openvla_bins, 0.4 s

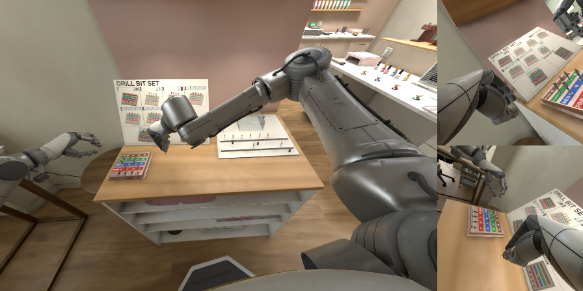R -219 10 576, -6 68 73, -84 -43 34, 0, tips 17 41 134, 18 57 136, 7 47 75, -11 44 66. L -518 11 611, 21 20 96, -30 95 -13, 15, tips 16 -35 134, 24 -66 136, 6 -66 135, -11 -67 131. Base. Head -14 45. Camera 519, 0 -70 -71

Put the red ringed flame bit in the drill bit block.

55 146 114 128 142 141 0 128 128 128 128 128 128 128 128 128 128 128 128 128 128 128 128 128 128 35 128 128 128 128 128 128 128 128 128 128 128 128 128 128 128 128 128
